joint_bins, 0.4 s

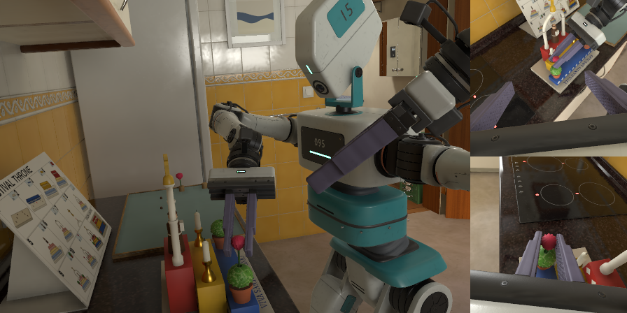R joints 107 -6 -97 77 -101 36 35, 508 290 150, 40 72 -57, 88 -47 1, 25. L joints 96 84 -44 82 -58 103 -33, 411 437 310, 50 -59 -64, -76 -65 0, 128. Torso joints 302. Base. Camera 713 867 450, -34 -92 -22, -93 36 -8

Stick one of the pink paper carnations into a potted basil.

128 128 128 129 128 128 128 67 128 128 128 128 128 128 128 255 128 128 128 128
